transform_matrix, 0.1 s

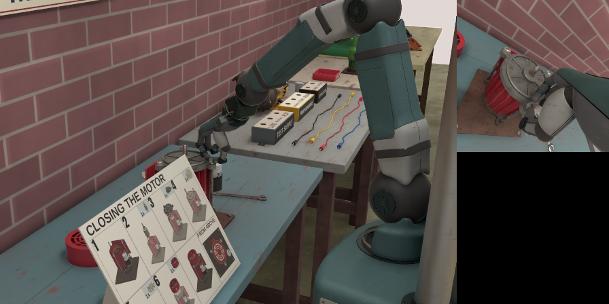R 557 -106 187, 0 -1 -100, 97 -23 0, 7, tips 19 32 106, 18 62 108, 7 45 77. Base. Camera -236 1032 720, 52 -79 -34, -83 -56 2
matrix: 0.230 0.973 0.000 0.557 0.973 -0.230 -0.005 -0.106 -0.005 0.001 -1.000 0.187; gripper: 0.007; thumb: 0.019 0.032 0.106; index: 0.018 0.062 0.108; middle: 0.007 0.045 0.077
base: 0.000 0.000 0.000

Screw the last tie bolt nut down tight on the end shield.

gripper: 0.008; thumb: 0.012 0.032 0.106; index: 0.024 0.063 0.108
